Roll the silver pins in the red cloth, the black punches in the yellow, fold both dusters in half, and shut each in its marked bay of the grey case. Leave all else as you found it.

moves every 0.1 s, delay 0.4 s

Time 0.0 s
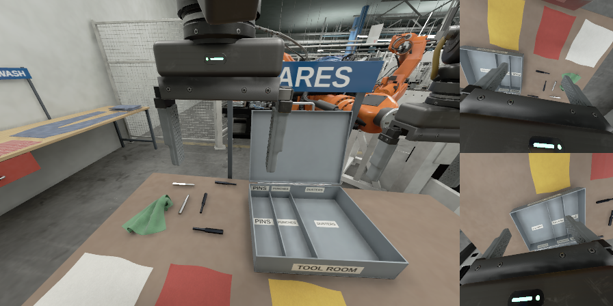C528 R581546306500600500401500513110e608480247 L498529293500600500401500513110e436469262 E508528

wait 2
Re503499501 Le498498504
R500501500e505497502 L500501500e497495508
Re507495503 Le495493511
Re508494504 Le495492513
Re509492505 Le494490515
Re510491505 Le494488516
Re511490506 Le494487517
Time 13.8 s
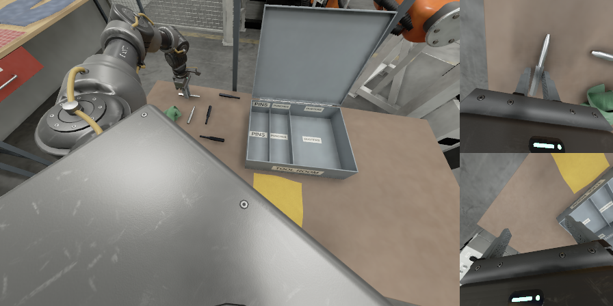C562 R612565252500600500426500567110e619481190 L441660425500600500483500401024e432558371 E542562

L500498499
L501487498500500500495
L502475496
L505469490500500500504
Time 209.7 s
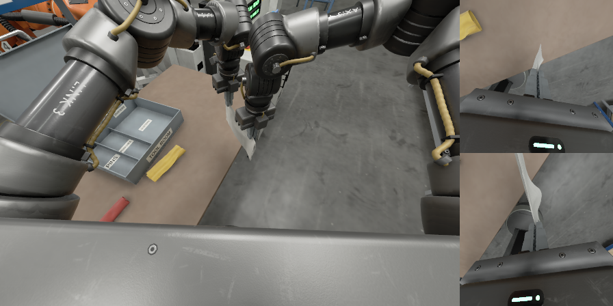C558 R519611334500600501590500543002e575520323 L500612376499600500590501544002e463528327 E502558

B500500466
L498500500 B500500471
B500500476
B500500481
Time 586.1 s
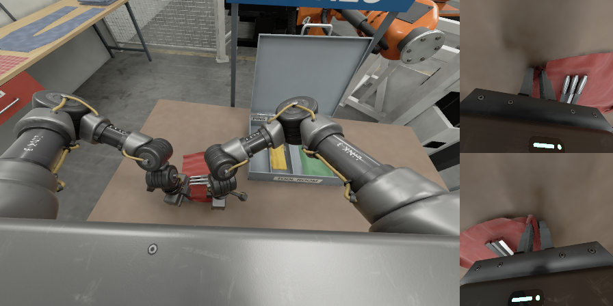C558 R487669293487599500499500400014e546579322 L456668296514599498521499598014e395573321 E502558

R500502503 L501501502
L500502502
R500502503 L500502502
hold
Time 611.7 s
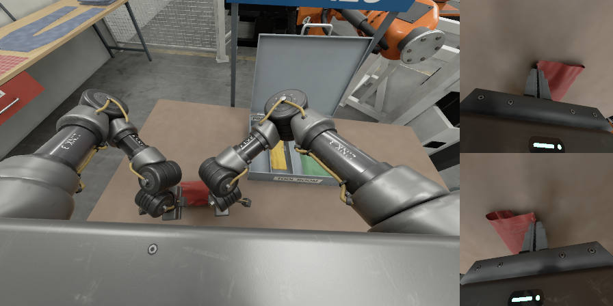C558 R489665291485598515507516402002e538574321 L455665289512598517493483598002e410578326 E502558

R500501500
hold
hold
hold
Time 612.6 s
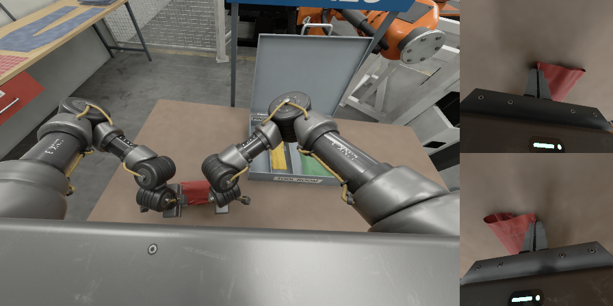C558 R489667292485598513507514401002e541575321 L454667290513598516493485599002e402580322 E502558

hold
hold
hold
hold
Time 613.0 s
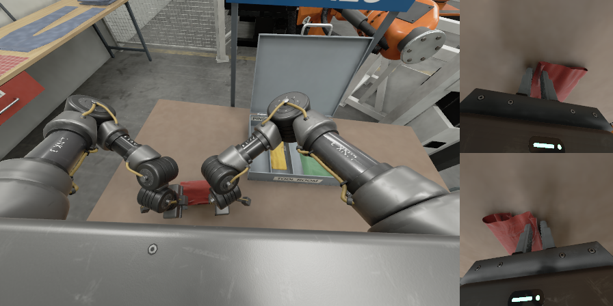C558 R489667291485598513507514401018e539575321 L455667289512598514493487599018e406579324 E502558

R502493500498500500500e502491503 L500493499499500500500
R502485500497500500500 L499485499498500499503
R503481501497500500500 L499482500497501499500
R506483500497500500503 L499483500497501499506e501473506
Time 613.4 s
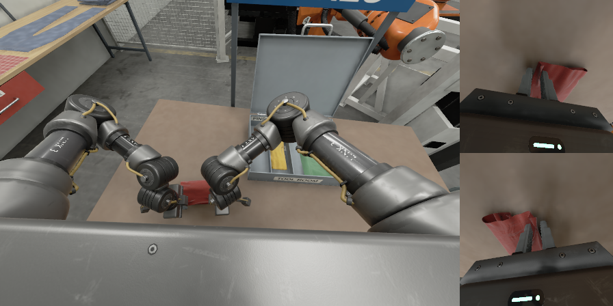C558 R489667291485598513507514401018e540575321 L455667289512598514493487599018e406579324 E502558

R510484501497501500500 L501486502497500500500e509469510
R515485503497501499500 L503489504498500501506e512473510
R521486504497501499500 L505491505498500501500e510479507
R523486504498501498500 L505492506497500501506e508480504
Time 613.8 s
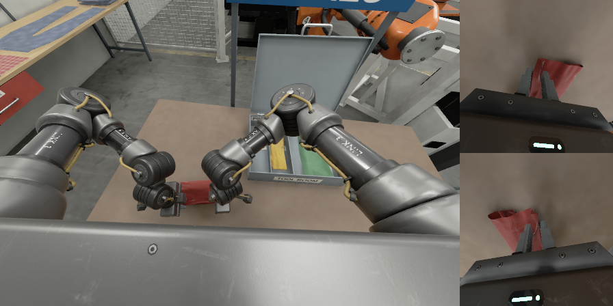C558 R491660291485598509507510401019e542569324 L455660289514598511494490599024e406571326 E502558

R524486505498501498500 L505494507497500501500e507484503
R524486505498501498500 L505494507498500502505e506488504
R525486505498501498500 L506493507498500502500e505489503
R525486505498501498503 L507493508498500501506e504486501
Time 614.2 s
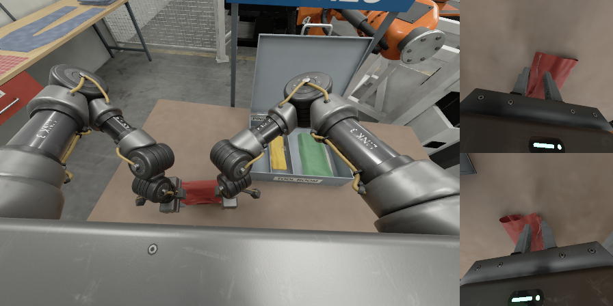C558 R498654292487599506505506400021e549563326 L456656291512599507494493600036e410561329 E502558

R525488504498501498500 L506495507498500501500e503489502
R524486505498501498500 L505494507498500501505
R525486505498501498500 L505494506498500502500
R525487505498501499500 L505495507498500502505
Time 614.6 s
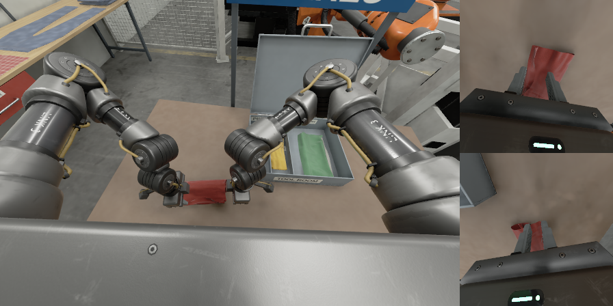C558 R509648295490599503504503400021e560557328 L458654294510599504494497600047e412556330 E502558

R524487504499501499500 L506496507
R524487504499500498500 L506498506499500501503
R522488505 L506500506
R522488505 L506501506500500501504
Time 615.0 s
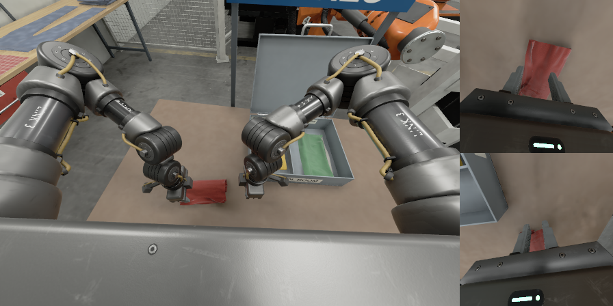C558 R520642297492600501502501400024e572551328 L461652297508600501494499600057e415551331 E502558

R522488504500499499500 L506502505500500501500
R522489503500498498500 L506502505500500501503
R522489504 L506503505500500501500
R522488504500499499500e525482492 L506503505500500501504
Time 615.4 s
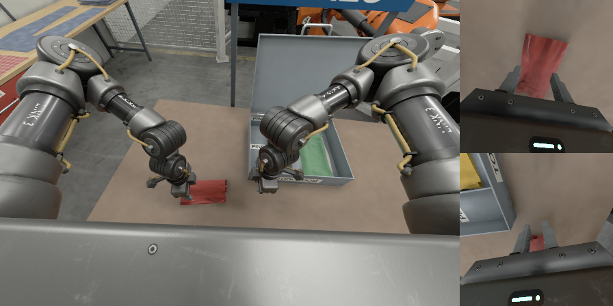C558 R529637299493600500503500400024e583546327 L463651300506600500494500600064e417550332 E502558

R522488505500498499500e521477490 L506503506500500501500
R522489504500498498500e520476491 L506503506500500501503
R522488504e521480489 L506503506500500501500
R522488505500499499500e522484487 L506503505500500501503
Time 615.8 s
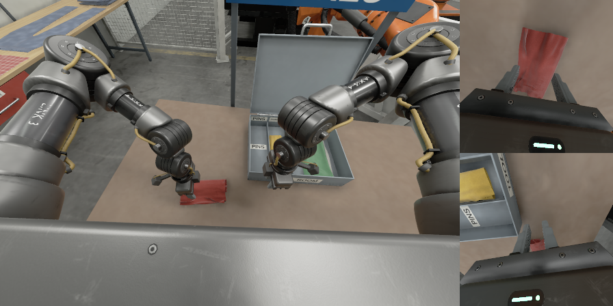C558 R539632300495600500505500400024e593540324 L466653302505600500494500600071e420550332 E502558

R522489504500499499500e525488487 L506503505500500501500
R522489504500498499500 L506503505500500502504
R522488504 L506503505
R522488504500499498500 L506503505500500501503
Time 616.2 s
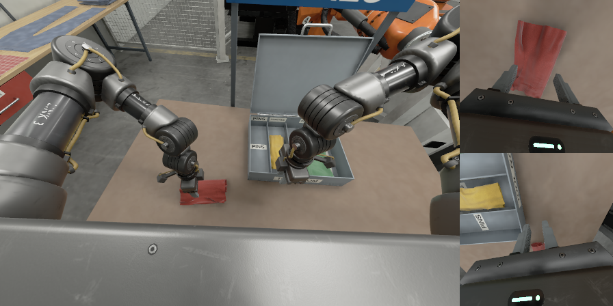C558 R548627302497600500507500400024e602531319 L468654304503600500494500600077e423551333 E502558

R522488504500499498500 L505503505
R520489504 L505503505500500501500
R513493503500499499500
L502500501
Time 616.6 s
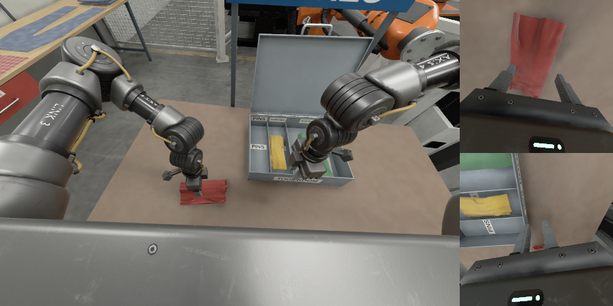C558 R557622304498600500509500400024e612527313 L471655307501600500494500600084e426551333 E502558

hold
hold
hold
hold
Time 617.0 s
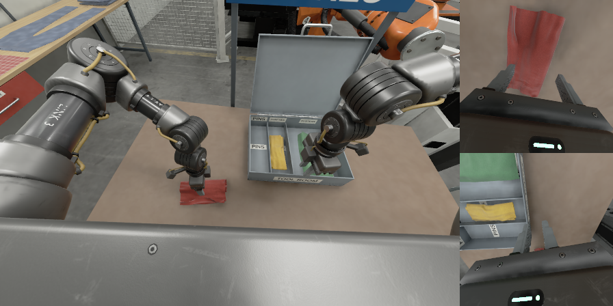C558 R563619305500600500510500401024e618525309 L472656308500600500494500600084e428552333 E502558

L500509501500500500492
L499518502501501500488
L498521501
L499519500
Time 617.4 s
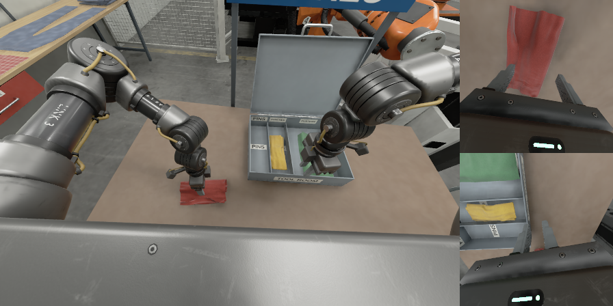C558 R563619305500600500510500401024e618525309 L472656308500600500494500600084e428552333 E502558

L500515500
L501512500500500500500
L501509500e496514498
L500507500e494513498
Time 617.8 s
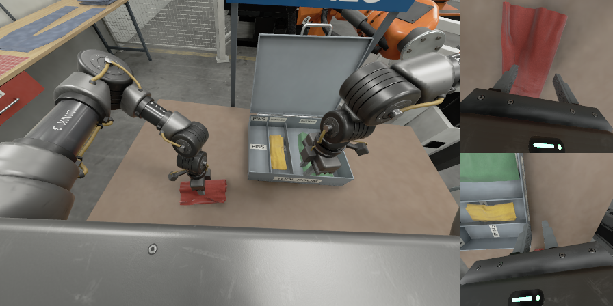C558 R563619305500600500510500401024e618525309 L472664308500600500495500600072e428559333 E502558

L499504500e496509498
L499502500
hold
hold
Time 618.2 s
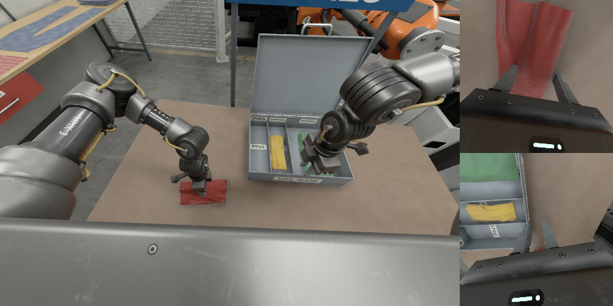C558 R563619305500600500510500401024e618525309 L472668308500600500495500600072e427564332 E502558

L501500500500500500494
L501501501499500500488
hold
L499500501500500500489
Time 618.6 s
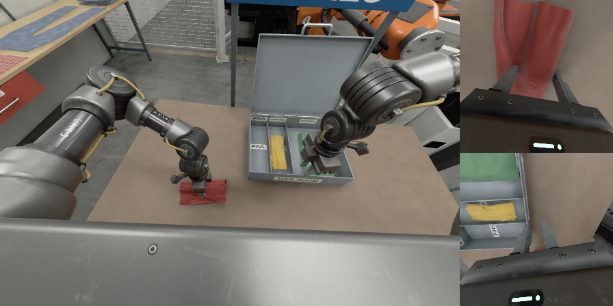C558 R563619305500600500510500401024e618525309 L472668309500600500495500600072e426565332 E502558

L499500502
L500500502500500500494
L500500503
L500500503500500500496
